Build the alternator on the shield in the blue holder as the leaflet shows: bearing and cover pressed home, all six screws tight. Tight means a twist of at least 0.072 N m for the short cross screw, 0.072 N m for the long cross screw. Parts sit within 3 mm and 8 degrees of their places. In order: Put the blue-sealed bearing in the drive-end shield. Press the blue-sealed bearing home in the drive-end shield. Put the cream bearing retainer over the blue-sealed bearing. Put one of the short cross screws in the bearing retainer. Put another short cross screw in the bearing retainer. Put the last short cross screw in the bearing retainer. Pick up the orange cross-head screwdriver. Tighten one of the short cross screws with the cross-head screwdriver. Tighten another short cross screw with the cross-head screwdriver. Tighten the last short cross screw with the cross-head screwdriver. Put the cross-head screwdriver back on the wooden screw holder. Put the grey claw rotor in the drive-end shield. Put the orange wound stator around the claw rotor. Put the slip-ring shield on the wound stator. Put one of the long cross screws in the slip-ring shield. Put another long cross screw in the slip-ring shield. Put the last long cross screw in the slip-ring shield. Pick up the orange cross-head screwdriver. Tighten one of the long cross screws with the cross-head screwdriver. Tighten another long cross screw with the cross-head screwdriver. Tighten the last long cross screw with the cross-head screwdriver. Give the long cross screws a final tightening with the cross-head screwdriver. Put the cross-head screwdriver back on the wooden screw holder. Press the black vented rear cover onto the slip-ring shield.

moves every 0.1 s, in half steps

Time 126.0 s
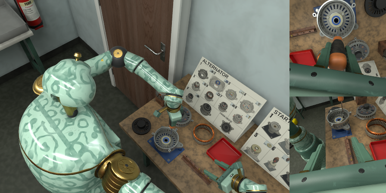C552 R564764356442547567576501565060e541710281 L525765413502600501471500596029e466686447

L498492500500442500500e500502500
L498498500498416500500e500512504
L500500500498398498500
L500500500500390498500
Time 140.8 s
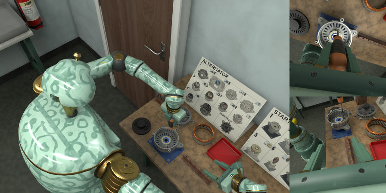C552 R563764356442547567576500565060e541710281 L525767412498600499567500426029e466695449

L500502502502608500500
L500502500502608500500
L500502500502608500500
L500502500500608500500
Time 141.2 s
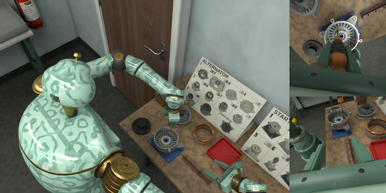C552 R563764356442547567576500565060e541710281 L525767412498600500504500400029e466692447

L500502502500608500500
L500504500500610500500
L502504500500610500500e502500498
L502504500500608500500
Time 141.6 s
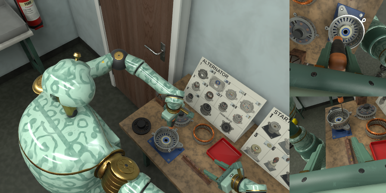C552 R563764356442547567576500565060e541710281 L525767413499600502423500436029e466690447

L500504500500608500500
L500504498500610500500
L500504498500602502500
L500504498500564502500
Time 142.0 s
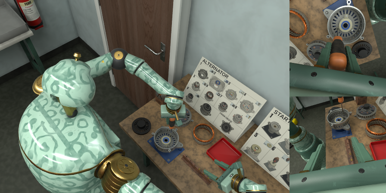C552 R563764356442547567576500565060e541710281 L525767413500600502400500508029e466689446

L500504500498526500500
hold
hold
L500504498500540500500
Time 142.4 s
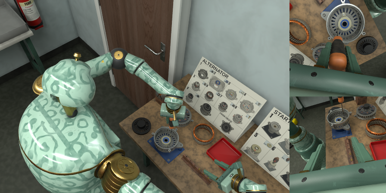C552 R563764356442547567576500565060e541710281 L525767413500600502402500518029e466689446

L500504498500572500500
L498504498500556500500
hold
hold
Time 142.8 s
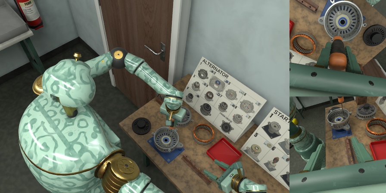C552 R563764356442547567576500565060e541710281 L525767413501600502413500550029e466688446

L500504500498504502500
hold
hold
L498500498500496500500
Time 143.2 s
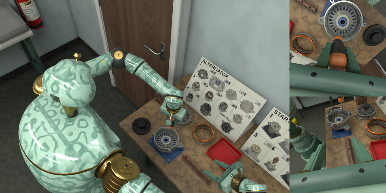C552 R563764356442547567576501565060e541710281 L525767413501600502413500550029e466688446

L498494498500488500500
L498486498498488500500
L498476500498484500500
L494478500500450500500
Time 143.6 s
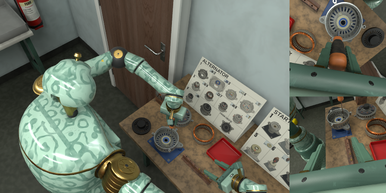C552 R564764356442547567576501565060e541710281 L525765413500600501409500542029e466687447

L492484500500416498500
L488488497500400498500
L482488495498398498500
L476488495498396500500e491500515
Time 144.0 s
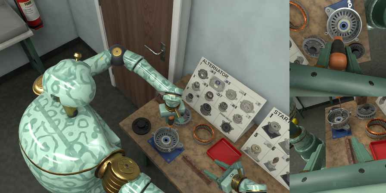C552 R564764356442547567576501565060e541710281 L523762412500600501403500474029e465685448

L472490494500396500500e489502519
L470492494500396500500
L470492494500396498500
L472492492498396498500
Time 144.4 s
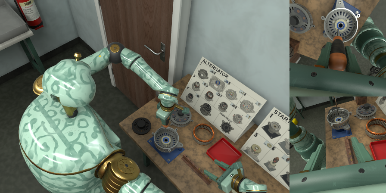C552 R563764356442547567576501565060e541710281 L518760411498600501441500419029e462685453

L472496492498396500500
L476498495498396500500
L480500495500396500500
L484502495500398500500
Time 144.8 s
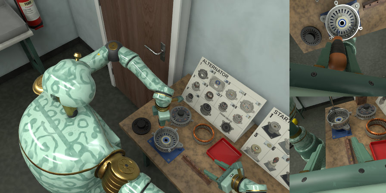C552 R564764356442547567576501565060e541710281 L512759409498600499525500403029e460687456

L490504497500404500500
L494502500500440500500
L498500500500478500500
hold
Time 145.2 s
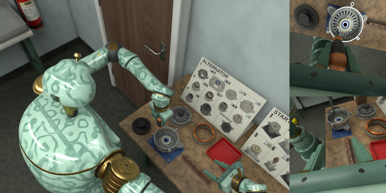C552 R563764356442547567576501565060e541710281 L510760409498600499565500424029e460689457

hold
L500508500500480500500
L500514502498458500500
L500516502498452498500
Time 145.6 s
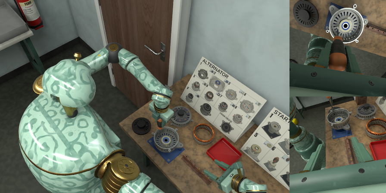C552 R564764356442547567576501565060e541710281 L511762409498600498576500435029e460691458

L500514502500452498500
L500510502500452500500
L500508500500454500500
L500512500500472500500
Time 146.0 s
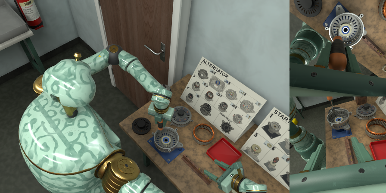C552 R563764356442547567576501565060e541710281 L511765410499600498594500466029e459694458

L500514500500494500500
L498510500500518500500
L498506500500540500500
L500506500500570500500
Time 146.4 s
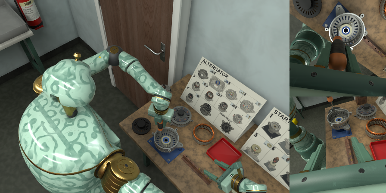C552 R563764356443547567576500565060e541710281 L511766410499600498590500457029e460695458

L500506500500598502500
L500506500500612500500
L498506500500614500500
L500506500500616500500
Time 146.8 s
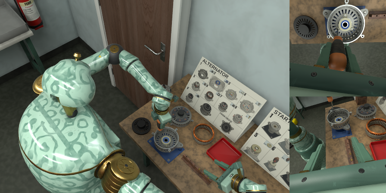C552 R563764356442547567576500565060e541710281 L511766410498600499535500406029e461691456

L500506500500616500500
L500506500500614500500
L500506500500614500500
L500506500500616500500
